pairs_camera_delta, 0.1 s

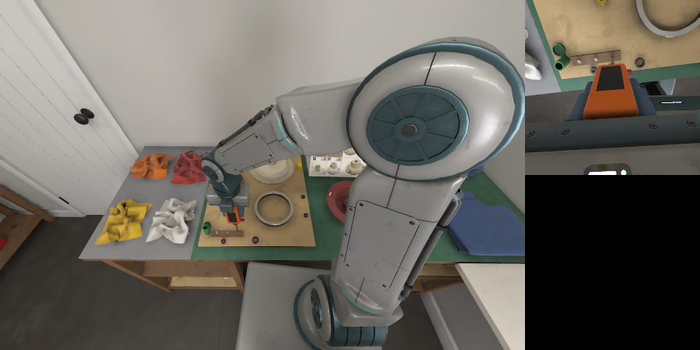R -91 116 603, 0 64 76, 100 4 -3, 42. Base. Camera 717, 0 -64 -77

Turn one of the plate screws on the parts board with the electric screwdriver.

position x=+1 y=+1 z=-1 rotation rx=+0.5 ry=+2.5 rz=+3.0 grip=-10 | base forward=+0 left=+0 turn_left=+0.0
